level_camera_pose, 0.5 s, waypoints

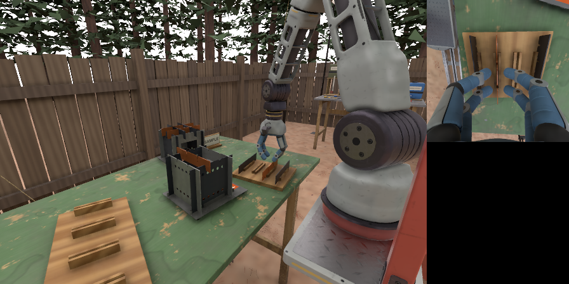R 221 324 781, 0 100 -1, -83 0 56, 21, tips 19 -19 146, 18 18 147, -18 18 147, -18 -18 147. Camera 414, -1 32 95, 100 2 0
R555581445500600499417500556021t500500500i500500500m500500500r500500500

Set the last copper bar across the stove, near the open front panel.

R556589446500600499417501556021t500501500i500499500m500498500r500501500
